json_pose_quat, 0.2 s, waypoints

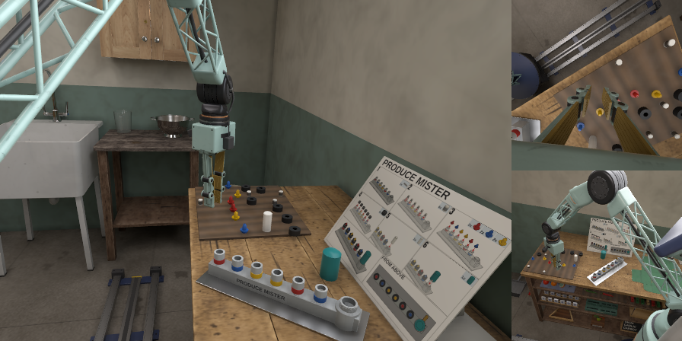R 761 392 936, -1 -2 -100, 96 27 -1, 30. Base. Camera 114 -346 1374, 71 62 -33, 67 -74 6
{"arm": {"position": [0.761, 0.392, 0.936], "rotation": [0.000, 0.605, 0.796, -0.009], "gripper": 0.030}, "base": [0.000, 0.000, 0.000]}

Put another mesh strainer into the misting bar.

{"arm": {"position": [0.775, 0.441, 0.930], "rotation": [-0.001, 0.604, 0.797, 0.001]}}
